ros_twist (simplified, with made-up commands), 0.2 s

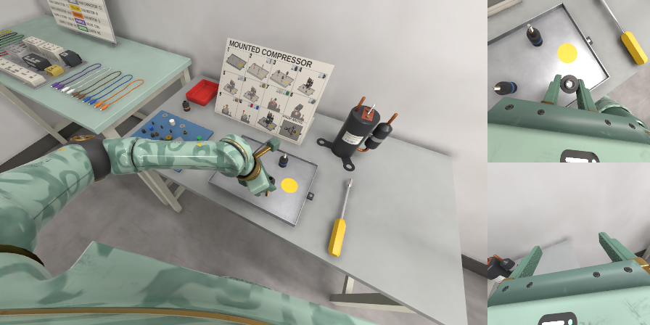R 420 -571 291, 88 -40 -28, -43 -90 -6, 110. L 424 9 99, 27 -45 -85, -86 -51 -1, 29. Base. Head 14 55. Camera 136 17 604, 55 14 -82, 24 -97 0

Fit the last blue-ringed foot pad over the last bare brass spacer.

right_twist: {linear: {x: 0.000, y: 0.000, z: 0.000}, angular: {x: 0.00, y: 0.00, z: 0.00}}
right_gripper: {position: 0.110}
left_twist: {linear: {x: 0.000, y: 0.003, z: -0.013}, angular: {x: 0.00, y: 0.00, z: 0.00}}
left_gripper: {position: 0.000}
cmd_vel: {linear: {x: 0.000, y: 0.000}, angular: {z: 0.00}}
head: {pan: 0.00, tilt: 0.00}
